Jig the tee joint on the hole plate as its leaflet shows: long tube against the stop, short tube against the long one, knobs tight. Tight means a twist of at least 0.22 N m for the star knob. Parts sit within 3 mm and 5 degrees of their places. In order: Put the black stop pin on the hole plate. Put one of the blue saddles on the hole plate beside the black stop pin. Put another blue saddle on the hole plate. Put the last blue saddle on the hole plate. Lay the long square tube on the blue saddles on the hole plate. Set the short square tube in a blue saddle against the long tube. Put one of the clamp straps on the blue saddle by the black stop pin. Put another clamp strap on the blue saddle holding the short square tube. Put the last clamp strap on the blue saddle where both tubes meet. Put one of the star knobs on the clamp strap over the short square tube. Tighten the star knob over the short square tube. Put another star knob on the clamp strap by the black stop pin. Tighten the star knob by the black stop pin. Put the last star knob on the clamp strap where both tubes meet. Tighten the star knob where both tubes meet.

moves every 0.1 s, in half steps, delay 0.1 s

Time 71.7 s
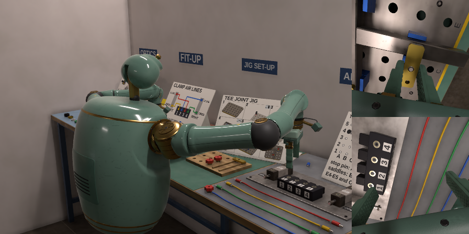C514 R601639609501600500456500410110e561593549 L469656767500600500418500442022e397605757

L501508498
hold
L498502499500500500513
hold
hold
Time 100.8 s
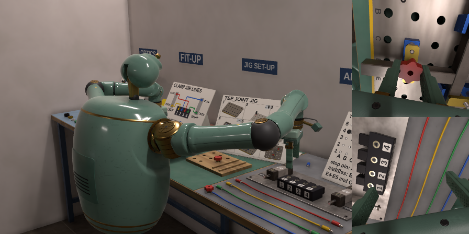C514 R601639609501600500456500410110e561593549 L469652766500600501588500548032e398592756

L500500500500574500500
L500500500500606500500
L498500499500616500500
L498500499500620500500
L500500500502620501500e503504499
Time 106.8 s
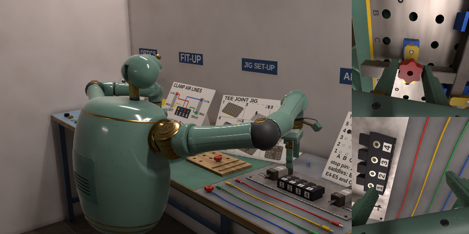C514 R601639609501600500456500410110e561593549 L469652766500600501588500548032e398592756

hold
L500498500500528500500
L501498498500574500500
L501498498500608500500
L499498497500616500500
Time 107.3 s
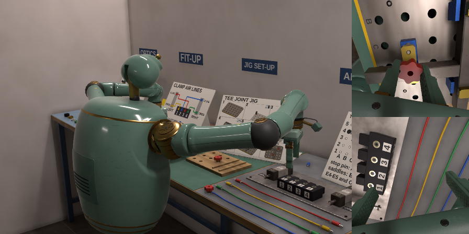C514 R601639609501600500456500410110e561593549 L469653766500600501599500516032e398593756

L498498499500618500500
L498498499500618500500e500504500
L500498500502620501500
L500498500502620501500
L500500500502620501500
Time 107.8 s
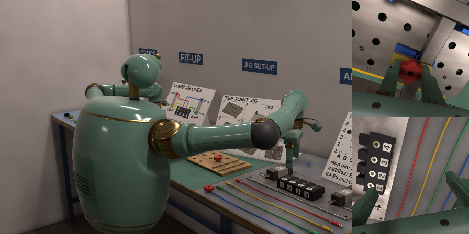C514 R601639609501600500456500410110e561592549 L469653766500600500550500414032e397596757

L500500500502618501500
L500500500502620501500
L500500500502620501500
L500500500503620499500e497502501
L500500500503620499500
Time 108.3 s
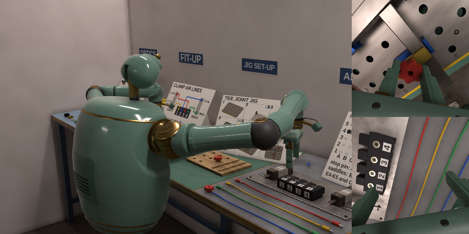C514 R601639609501600500456500410110e561592549 L469653766500600500447500415032e398598757

L500500500503618499500
L500500500503620499500
L500500500501620498500
L500500500501618498500
L500500500501620498500
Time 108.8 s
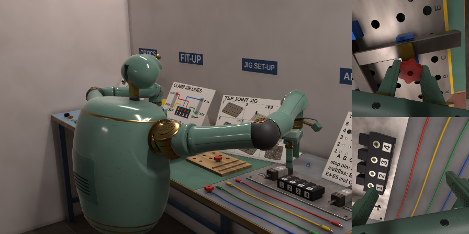C514 R601639609501600500456500410110e561593549 L469653766500600501400499508032e398601757

L500500500501620498500e500502500
L500500500501618498500
L500500500501618498500
L500500500500620500500
L502500501500620500500
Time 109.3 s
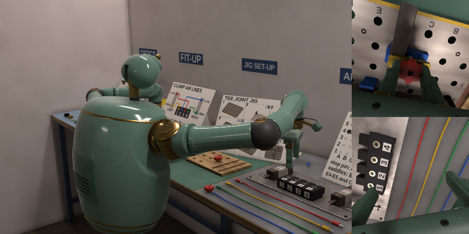C514 R601639609501600500456500410110e561593549 L469653766500600501451499587032e398602757

L500500500500592500500
L500500500501546498500
hold
hold
hold
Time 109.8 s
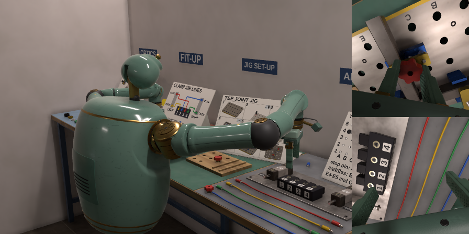C514 R601639609501600500456500410110e561593549 L469653766500600501502499600032e398603757

L500498500500500500512
hold
hold
L501500498
L500500500500472500500
L500500500500426500500
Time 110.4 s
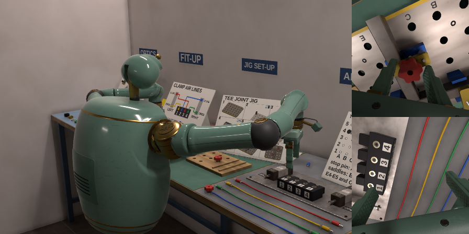C514 R601639609501600500456500410110e561593549 L469653766500600501502499600044e398603757

L498498499501392498500e496488498
L498498499501378498500
L498498499500376500500
L500500500498376499500
L500500500500378500500
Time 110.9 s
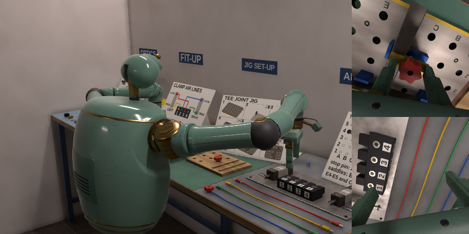C514 R601639609501600500456500410110e561592549 L469653766500600501416500554044e397601757

L498500499500378500500
L498498499500376500500e500488500
L500498500500378500500
L500498500500378500500
L500500500500376500500
